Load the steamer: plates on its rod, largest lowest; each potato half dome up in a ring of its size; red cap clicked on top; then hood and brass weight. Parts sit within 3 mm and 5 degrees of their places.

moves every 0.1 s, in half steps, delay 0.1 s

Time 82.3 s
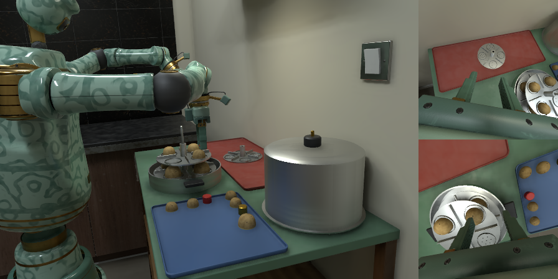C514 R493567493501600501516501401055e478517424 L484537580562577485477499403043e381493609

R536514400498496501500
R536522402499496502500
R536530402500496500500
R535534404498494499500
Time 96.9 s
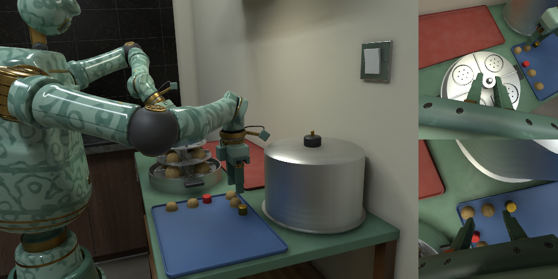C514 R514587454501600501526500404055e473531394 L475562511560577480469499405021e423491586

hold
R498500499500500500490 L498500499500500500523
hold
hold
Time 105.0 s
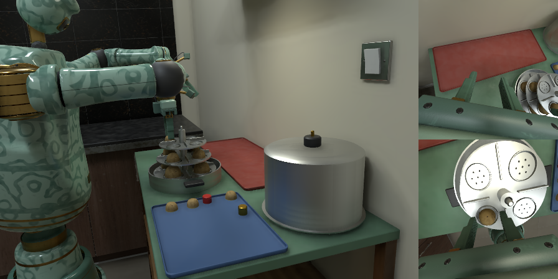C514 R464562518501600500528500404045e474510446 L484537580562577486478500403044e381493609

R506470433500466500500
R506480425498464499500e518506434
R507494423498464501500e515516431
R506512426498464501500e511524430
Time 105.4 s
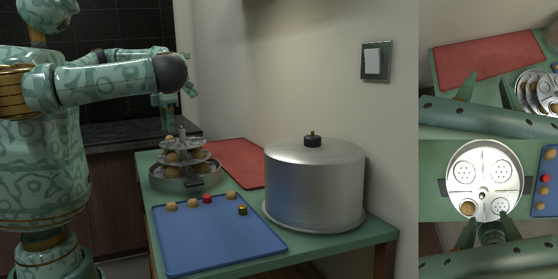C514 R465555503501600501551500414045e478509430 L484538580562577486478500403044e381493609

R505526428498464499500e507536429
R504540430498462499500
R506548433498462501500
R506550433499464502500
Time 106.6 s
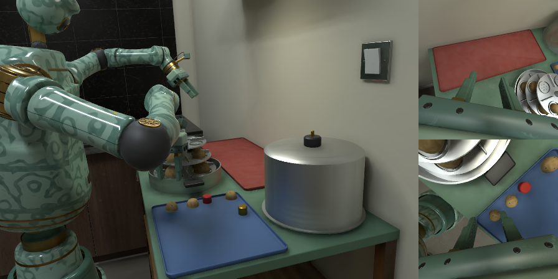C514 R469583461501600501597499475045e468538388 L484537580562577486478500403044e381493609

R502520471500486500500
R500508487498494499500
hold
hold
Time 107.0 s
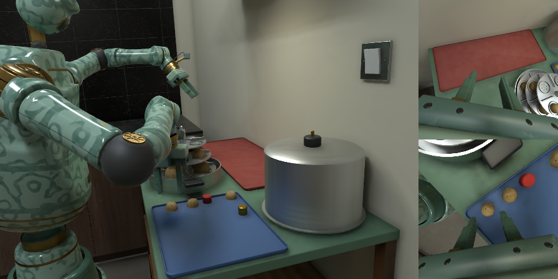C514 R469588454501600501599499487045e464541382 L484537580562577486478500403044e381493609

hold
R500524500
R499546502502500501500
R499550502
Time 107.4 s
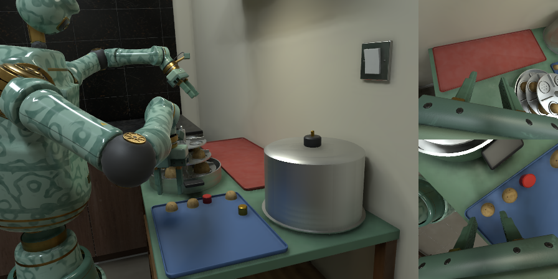C514 R469591454501600500599499487045e462544382 L484537580562577486478500403044e381493609

R500542500
R498524499
R498506499
hold
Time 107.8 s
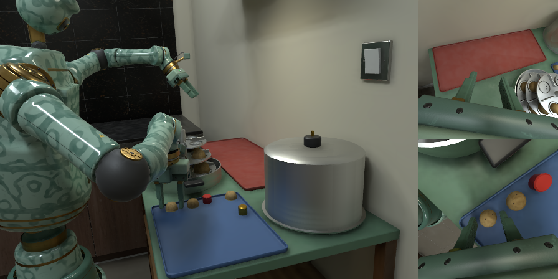C514 R469599454500600501599500487045e460548382 L484537580562577486478500403044e381493609

hold
R500500500500500500460
R500500500500500500460
R498498499500500500463
hold
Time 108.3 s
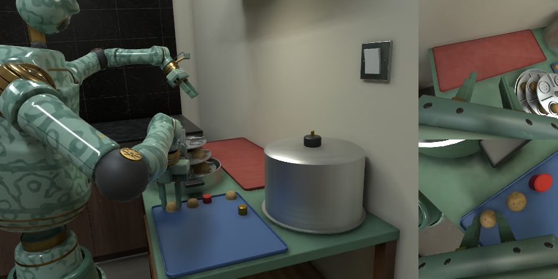C514 R469599454501600501599500487031e460548382 L484537580562577486478500403044e381493609

R499486502
R502462507e514486508
R505440525
R508428550500502500500
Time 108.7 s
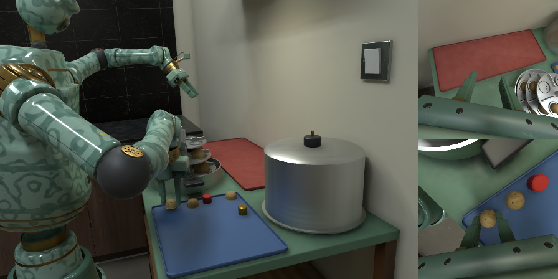C514 R470595455501600501599499487031e461546382 L484537580562577486478500403044e381493609

R511426568498504499500
R513426575500504500500
R514428577500504500500
R513428575500504500500
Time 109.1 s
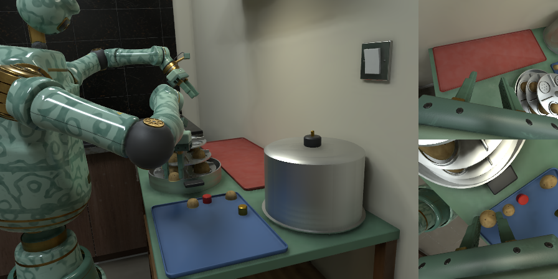C514 R472577470501600501599499484031e474533401 L484537580562577486478500403044e381493609

R512426577502504501500e524446578
R512426577502504501500e518448579
R512428577500504500500e512444579
R512430577500504500500e506442577
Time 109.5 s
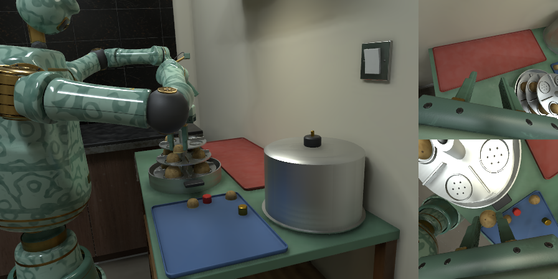C514 R475563485500600501598500482031e478524414 L484537580562577486478500403044e381493609

R514434579502504499500e499446581
R514444584502506499500e491456585
R516458593e482470593
R516480599501504498500e472486598
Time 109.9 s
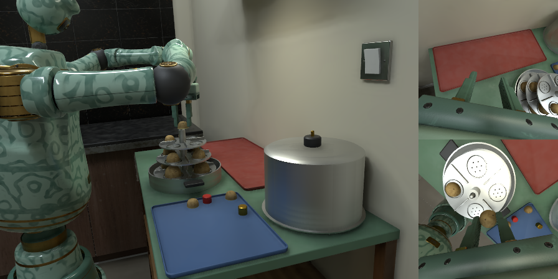C514 R478549502500600500598500478031e478512432 L484537580562577486478500403044e381493609

R516512593501504498500
R511550574
R507568546
R504564520
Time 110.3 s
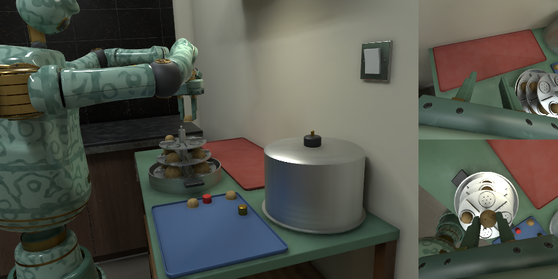C514 R481553523499600499597500476031e470515453 L484538580562577486478500403044e381493609

R501546502
R501522498502500499500
hold
R498500499
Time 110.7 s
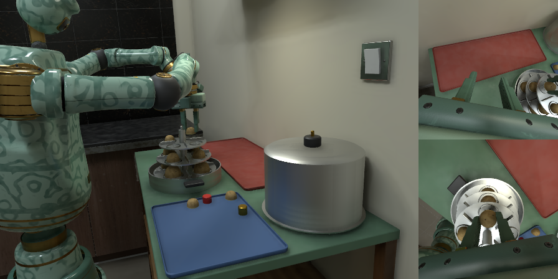C514 R482561524500600501597500476031e470519453 L484537580562577486478500403044e381493609

hold
R498506499
R500516500
R500520500
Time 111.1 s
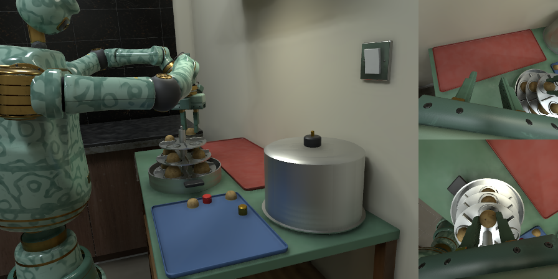C514 R481563524500600501597500476031e470521453 L484537580562577486478500403044e381493609

R501518498
R499512498
hold
hold
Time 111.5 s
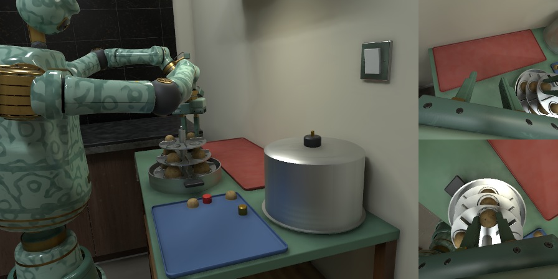C514 R482566524500600501597500476031e470522453 L484537580562577486478500403044e381493609

hold
R500500500500500500514
hold
hold
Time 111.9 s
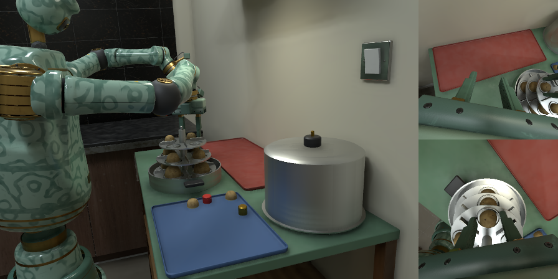C514 R482566524500600501597500476045e470522453 L484537580562577486478500403044e381493609

R498498499
R498484499
R498458499
R501436490
R500420471e515452477
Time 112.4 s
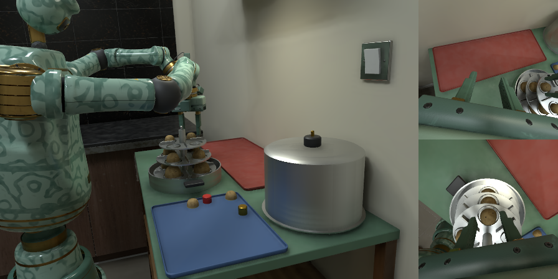C514 R481560524501600501597500476045e471517452 L484537580562577486478500403044e381493609

R502432444
R505464416
R503500399
R502528398498502501500e522526398
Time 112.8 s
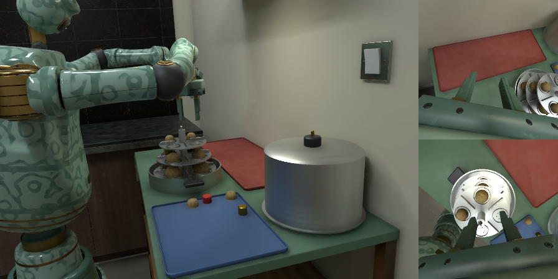C514 R482549513501600501597499476045e475512442 L484537580562577486478500403044e381493609

R501548406e513542408
R501562413e506552412
R503568415e498556416
R503570415e490558415
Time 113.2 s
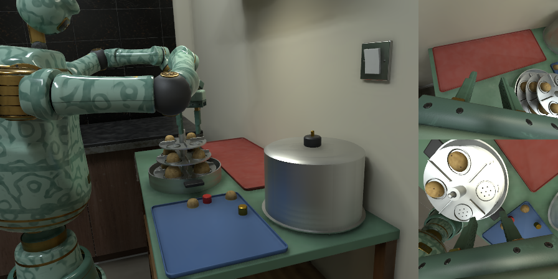C514 R483560490501600501597499475045e478523417 L484538580562577486478500403044e381494609

R500570416
R500568418
R502568419500502500500
R501568419
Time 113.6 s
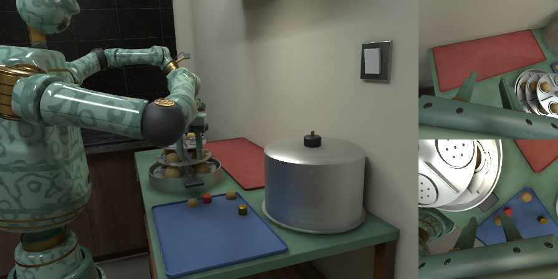C514 R483573475501600501597499475045e475532404 L484537580562577486477500403044e381493609

R501560427e461544434
R500544444e469534451
R500528465
R498514485
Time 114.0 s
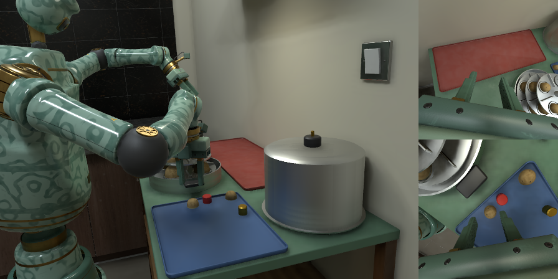C514 R484586459501600501597499474045e467541389 L484537580562577486478500403044e381493609

hold
hold
R500498500
hold
hold
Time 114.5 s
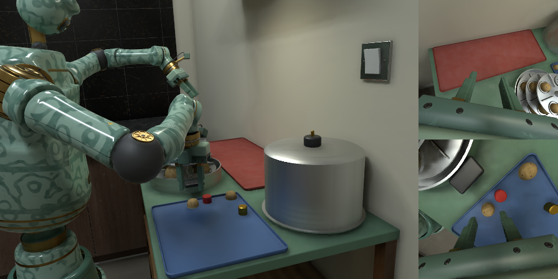C514 R484588458501600501597499474045e466542387 L484537580562577486478500403044e381494609

R500498500
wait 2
R500500500
hold
R500504500
R498522499
R498544499
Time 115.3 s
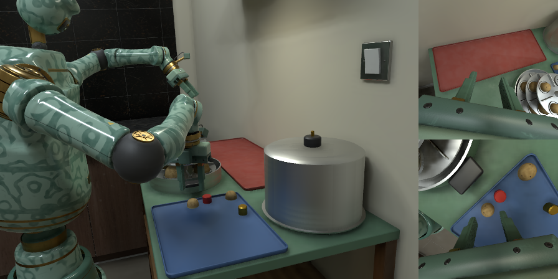C514 R484588458501600501597499474045e466542388 L484537580562577486478500403044e381493609

R500548500
R500540500
R498524499
hold
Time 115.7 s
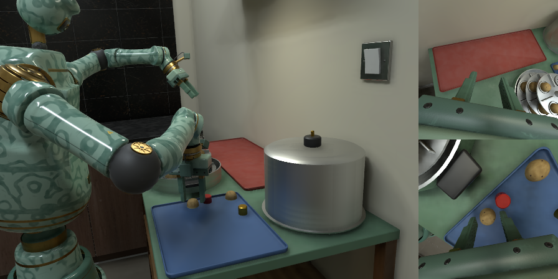C514 R484598458501600501597500474045e464548388 L484537580562577486478500403044e381494609

hold
hold
R500498500500500500460
R500498500500500500460
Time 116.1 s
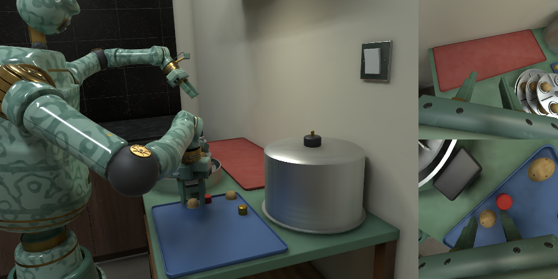C514 R484599458501600501597499474042e463548388 L484537580562577486478500403044e381493609

R500500500500500500469
hold
R498486501
R496460507
R492438520
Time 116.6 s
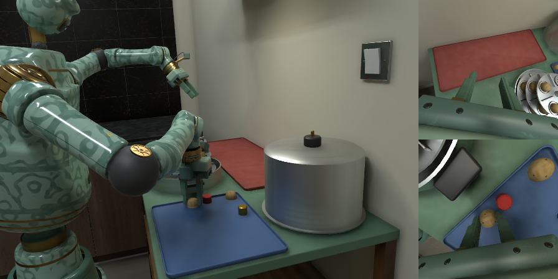C514 R484596458501600501597499474031e465546388 L484537580562577486478500403044e381494609

R483426541
R478420558
R476418566e538448562
R476420566e532446566
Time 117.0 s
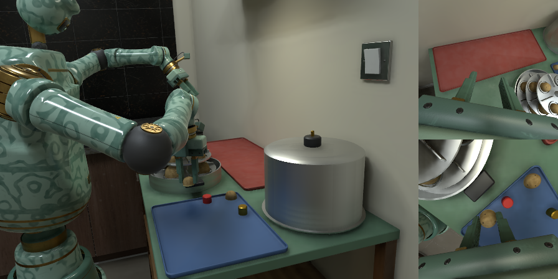C514 R480580468501600501597499474031e473535398 L484537580562577486478500403044e381493609

R475422563e530440567
R474422565499498502500e525436568
R475426570
R472440577
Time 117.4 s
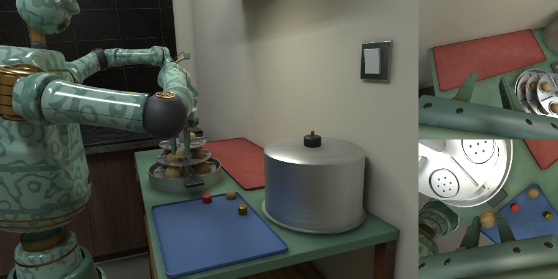C514 R475563482500600500597500475031e478521414 L484537580562577486478500403044e381493609

R466466586
R469494576e496498576
R481522551
R491530524
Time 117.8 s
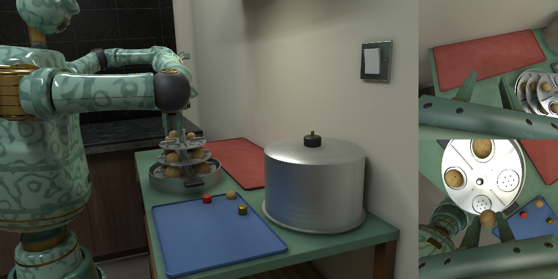C514 R469558499500600500597500475031e478519429 L484538580562577486478500403044e381493609

hold
hold
hold
R500500500
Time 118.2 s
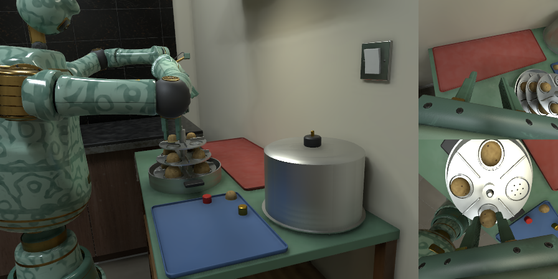C514 R468561500500600500597500475031e478521430 L484537580562577486478500403044e381493609

R500506500
R500516500
R500520500
R500518500
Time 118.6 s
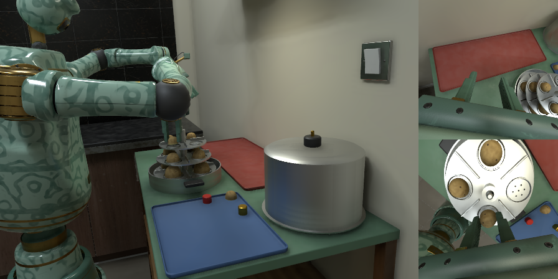C514 R468564501500600500597500475031e477523430 L484537580562577486478500403044e381493609

R498512499
hold
hold
hold
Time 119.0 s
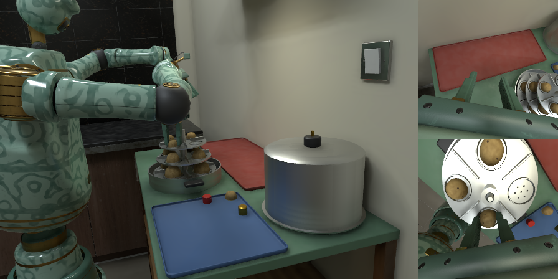C514 R468566501500600500597500475031e477524430 L484537580562577486478500403044e381493609

R500500500500500500514
hold
hold
hold
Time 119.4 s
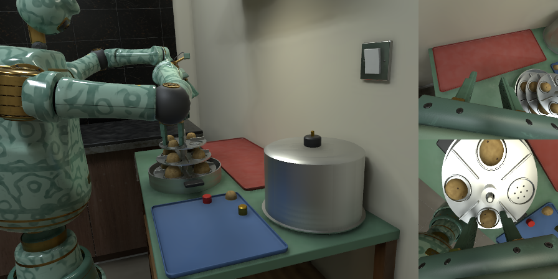C514 R468566501500600500597500475045e477524430 L484537580562577486478500403044e381493609

R504486495
R511462491
R528450475
R555454456
